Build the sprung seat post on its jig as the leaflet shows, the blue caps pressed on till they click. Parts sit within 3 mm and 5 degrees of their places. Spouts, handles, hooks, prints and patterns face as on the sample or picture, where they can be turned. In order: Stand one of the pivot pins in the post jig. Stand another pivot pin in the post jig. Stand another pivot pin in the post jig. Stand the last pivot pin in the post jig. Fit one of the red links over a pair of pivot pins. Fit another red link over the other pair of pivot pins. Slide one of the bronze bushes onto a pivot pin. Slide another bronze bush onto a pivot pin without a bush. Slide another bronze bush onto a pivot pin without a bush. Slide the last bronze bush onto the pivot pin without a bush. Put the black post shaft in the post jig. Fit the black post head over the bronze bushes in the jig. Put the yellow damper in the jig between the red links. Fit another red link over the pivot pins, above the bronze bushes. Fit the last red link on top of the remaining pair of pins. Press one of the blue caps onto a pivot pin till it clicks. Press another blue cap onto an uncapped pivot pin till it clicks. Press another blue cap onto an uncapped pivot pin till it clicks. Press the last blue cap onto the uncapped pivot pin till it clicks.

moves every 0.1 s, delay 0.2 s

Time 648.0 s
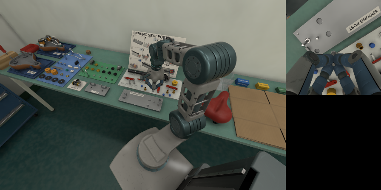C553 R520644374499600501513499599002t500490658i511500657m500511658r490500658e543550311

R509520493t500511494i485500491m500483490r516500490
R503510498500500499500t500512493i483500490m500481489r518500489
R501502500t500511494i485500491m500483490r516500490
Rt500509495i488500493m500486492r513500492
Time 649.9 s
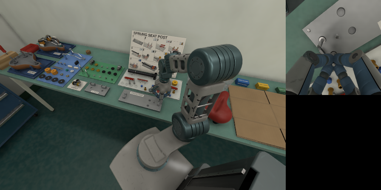C553 R530659367500600500513500599005t500489658i512500657m500513658r489500658e545550311

Rt500492499i508500500r493500500
Rt500495500i504500500m500504500
Rt500499500m500501500
R499493501500501500500
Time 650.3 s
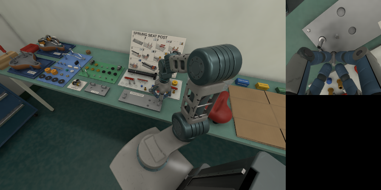C553 R530659367500600500513500599020t500481657i520500657m500519657r482500657e545550311

R497481503500502500500
R489474510500503500500
R477475521500504500500
R467481530500505500500
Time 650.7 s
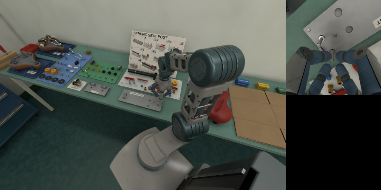C553 R529654368500600500515500599021t500480657i520500657m500520658r481500658e546550310

R462488533499506500500e483506532
R460493534500506500500e480508535
R460497535500506500500
R460499536500506500500
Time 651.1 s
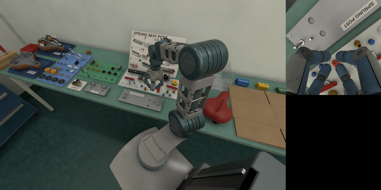C553 R515646380500600500523500597021t500480657i520500657m500520658r481500658e541551318

R460500536501506500500
R461501535501506500500
R461501535501506500500
R464503531501505500500
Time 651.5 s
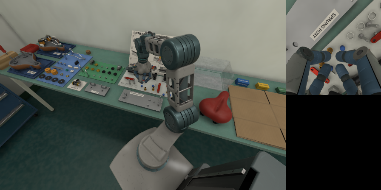C553 R496646398500600499533500594021t500480657i520500657m500520658r481500658e526556337

R471504525501504500500
R481503517
R492502508501501501500
R499500501
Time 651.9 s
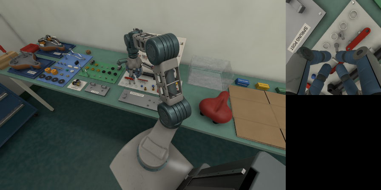C553 R484647408501600499538500592021t500480657i520500657m500520658r481500658e516561348

hold
hold
R500508500e502505502
R500517499
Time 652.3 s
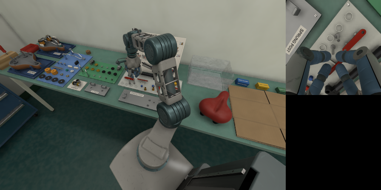C553 R483648409500600500539500592021t500480657i520500657m500520658r481500658e516561348

R500521499
R499521499
R500517499
R501512500
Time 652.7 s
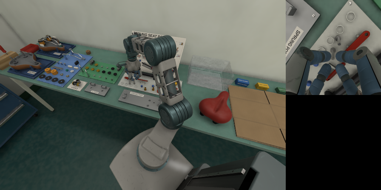C553 R483655409500600500539500592021t500480657i520500657m500520658r481500658e516563349

R500506500
hold
hold
Rt500505500i496500500m500495500r505500500
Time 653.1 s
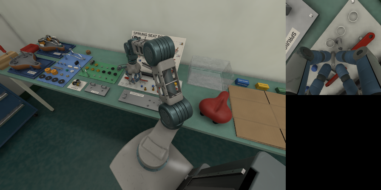C553 R483659409500600500539500592021t500480657i520500657m500520658r481500658e515565351

hold
Rt500505500i496500500m500495500r505500500
Rt500505500i496500500m500495500r505500500
Rt500505500i496500500m500495500r505500500
Rt500505500i496500500m500495500r505500500
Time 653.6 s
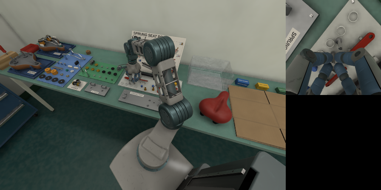C553 R483659409500600500539500592009t500487657i515500657m500514658r486500658e515565351

Rt500501500i496500501m500499500r506500500
Rt500500499i495500500r501500499
Rt500502499i499500499m500497498r503500498
Rt500507497i493500496m500489495r510500495
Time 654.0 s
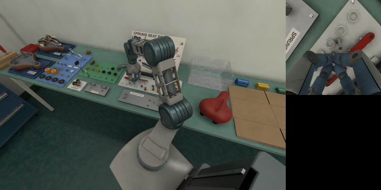C553 R483659409500600500539500592006t500488658i513500658m500513659r489500659e515565351

Rt500511495i488500492m500484492r516500492
Ri487500492r515500492
R501499499
R504491493i488500493
R508484483
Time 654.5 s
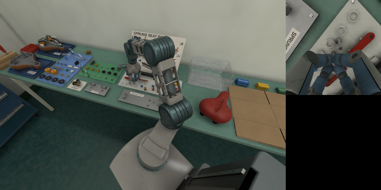C553 R483659409500600500539500592002t500490657i511500657m500511658r490500658e515565351

R515487468
R521494456
R524498451
R524500450t500510495i486500493m500484491r516500491
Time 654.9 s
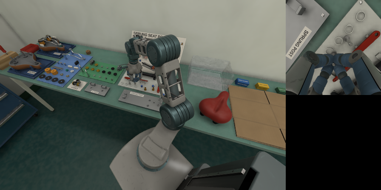C553 R487655401500600501539499592002t500490657i511500657m500511658r490500658e520560344

R524500450t500511494i485500491m500482490r518500490
R524500450t500512493i483500490m500480488r519500488
R524500450
R523500451
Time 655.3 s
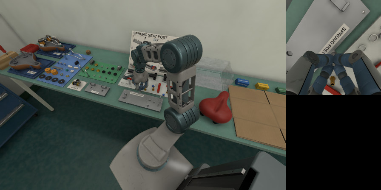C553 R497654380500600501539499592002t500490657i511500657m500511658r490500658e530553327

R520500458
R515500468
R508500483
Rt500510495i485500492m500483491r516500491
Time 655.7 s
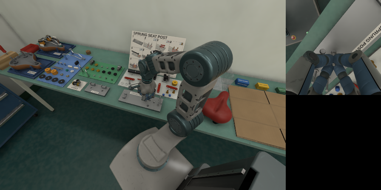C553 R507654360500600501539499592002t500490657i511500657m500511658r490500658e541549310

Rt500509496i487500493m500485492r514500492
R499500500t500508496i488500493m500486492
hold
R501501500
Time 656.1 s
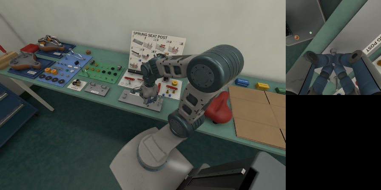C553 R509654356500600500539500592002t500490657i511500657m500511658r490500658e544549306

R501503500
R501506500
R501508500
R500509500
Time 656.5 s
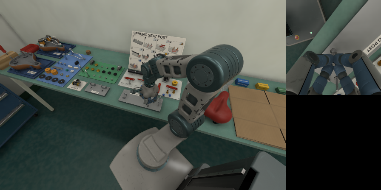C553 R509655355500600500539500592002t500490658i511500657m500511658r490500658e543549307

R500509500
hold
hold
R500501500t500510494i486500492m500484491r515500491
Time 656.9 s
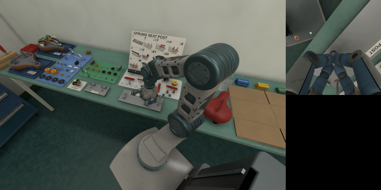C553 R509659355500600500539500592002t500490658i511500657m500511658r490500658e542549309

Rt500509495i488500493m500486492r514500492
Rt500507497i490500495m500488494r511500494
Rt500502499i497500498m500496498r504500498
Rt500499500i501500500m500501500r499500500
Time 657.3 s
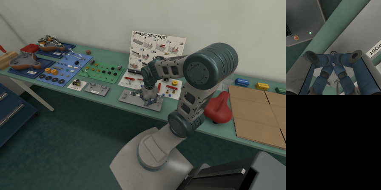C553 R509659355500600500539500592003t500490658i512500657m500511658r490500658e542549309

Rt500497500i503500500m500503500r497500500
Rt500495500i505500500m500505500r495500500
Rt500491500i509500500m500508499r490500499
Ri506500500m500506499r493500499
Rt500496500i502500501r496500500
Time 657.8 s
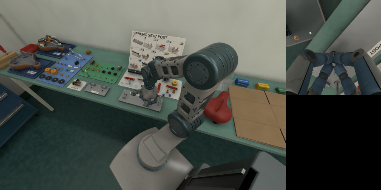C553 R509659355500600500539500592014t500484658i517500657m500516658r484500658e542549309

R500498500m500501500
R498487502t500501500i499500500
R495476507
R487474520
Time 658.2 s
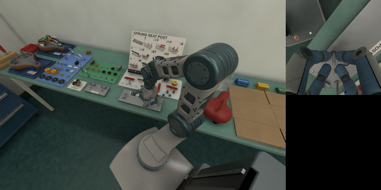C553 R509657356500600500539500592021t500480658i519500658m500520657r480500658e543549308

R479478533
R473485541
R471491543e475508536
R470495544
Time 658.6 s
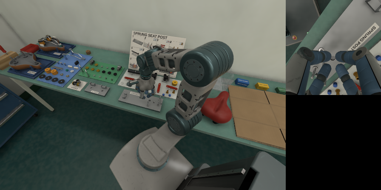C553 R501647368500600500539500592020t500481658i519500657m500520657r480500658e538550315

R471498544
R469500545
R470501544
R471501544
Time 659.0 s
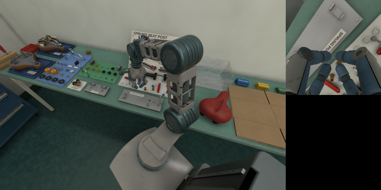C553 R488646387500600499539501592020t500481658i519500657m500520657r480500658e526554331

R471502543
R475504537
R481504527
R490503515
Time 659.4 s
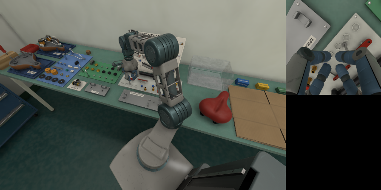C553 R477647404500600499539501592020t500481658i519500657m500520657r480500658e514561346

hold
hold
hold
R500508499
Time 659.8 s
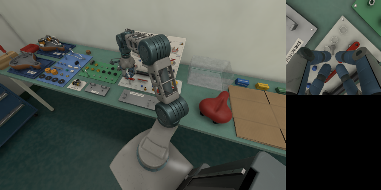C553 R474648408500600500539500592020t500481658i519500657m500520657r480500658e511563350

R500517499
R500521500
R500520500e499509505
R501516500
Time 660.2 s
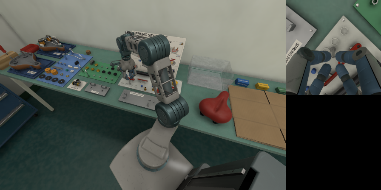C553 R474653408500600500539500592020t500481658i519500657m500520657r480500658e510564351

R501512500
R500507500
hold
hold
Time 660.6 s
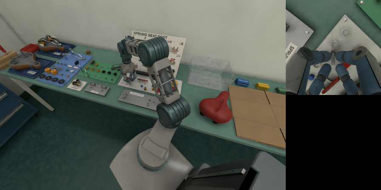C553 R474659408500600500539500592020t500481658i519500657m500520657r480500658e510566352

Rt500505500i495500500m500495500r506500500
hold
Rt500506500i495500500m500495500r506500500
Rt500506500i495500500m500495500r506500500
Rt500506500i495500500m500495500r506500500
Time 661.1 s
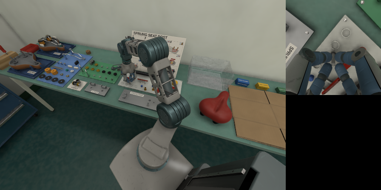C553 R474659408500600500539500592014t500484658i516500657m500517657r484500658e510566352

Rt500506500i495500500m500495500r506500500
Rt500502499i498500499m500498499r503500498
Rt500506496i491500495m500491495r510500494
Rt500510493i485500490m500484490r516500489
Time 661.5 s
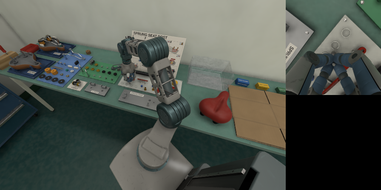C553 R474659408500600500539500592005t500490659i512500658m500513658r489500659e510566352

Rt500512492i481500488m500481488r519500488
R501498499i482500489m500482489
R505492494t500511494
R511486487i483500490m500483490
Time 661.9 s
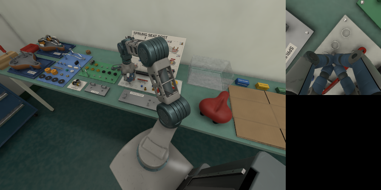C553 R474659408500600500539500592002t500491657i511500657m500512657r490500657e510566352

R522488476
R532493466
R536497461
R536499460
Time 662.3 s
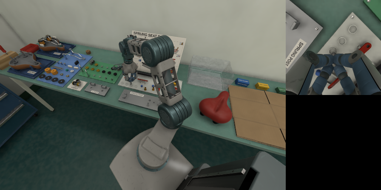C553 R479655403500600501539499592002t500491657i511500657m500512657r490500657e515562346

R536500460
R537500459
R537500460
R535500462
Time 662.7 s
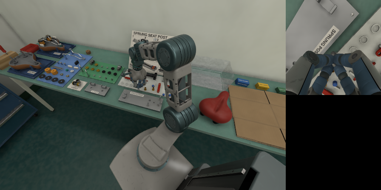C553 R494654386500600501539499592002t500491657i511500657m500512657r490500657e528555331

R530500467
R523500474
R513500486
hold
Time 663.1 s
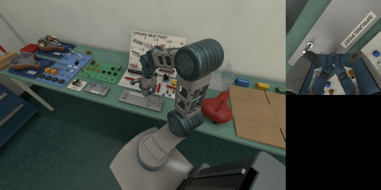C553 R509654370500600501539499592002t500491657i511500657m500512657r490500657e539550316

hold
hold
R500505499
R500510499
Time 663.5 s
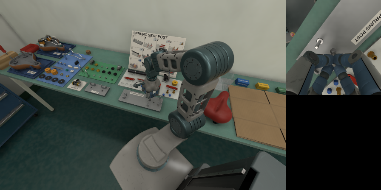C553 R512654366500600500539500592002t500491657i511500657m500512657r490500657e541550313

R499512499
R500510500
hold
R500501500
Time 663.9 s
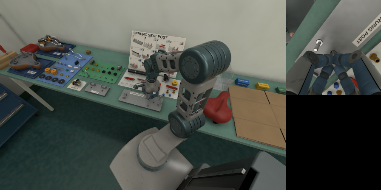C553 R512658366500600500539500592002t500491657i511500657m500512657r490500657e540550314

hold
hold
R500500500t500508496i487500493m500486493r513500493
Rt500503499i495500498m500495498r505500498
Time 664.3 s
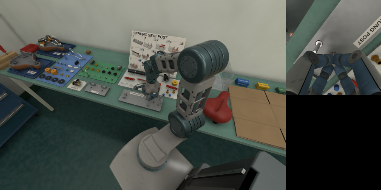C553 R512659366500600500539500592002t500491657i511500657m500512657r490500657e540550315

Rt500499500i501500500m500501500r499500500
Rt500497500i503500500m500503500r497500500
Rt500495499i505500499m500505499r495500499
Rt500486499i513500499m500513499r487500499
Rt500488500i510500500m500510500r489500500
Rt500493501m500506501
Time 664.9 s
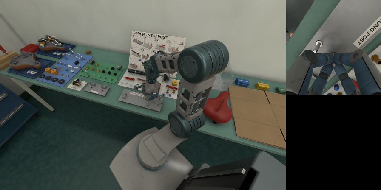C553 R512659366500600500539500592009t500487657i514500657m500515657r487500658e540550315

R500498501500501500500
R498487503500504500500
R494475507500508500500
R486472519500511500500
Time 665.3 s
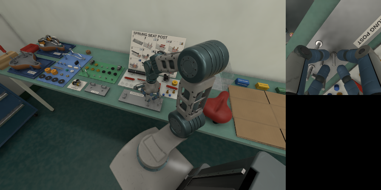C553 R512658366500600500540500592029t500476658i524500657m500524658r476500658e540550314

R478475532499514500500
R471485541499515500500e480508533
R469494544500515499500e475511540
R468500545501515499500e472513541
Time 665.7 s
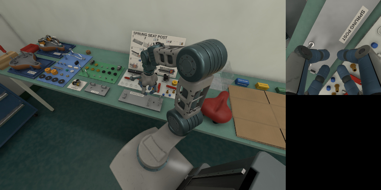C553 R507648374500600500553500585029t500476658i524500657m500524658r476500658e538550317

R467501546501515500500
R468501545500515500500
R469500545501515500500
R468501546501515500500
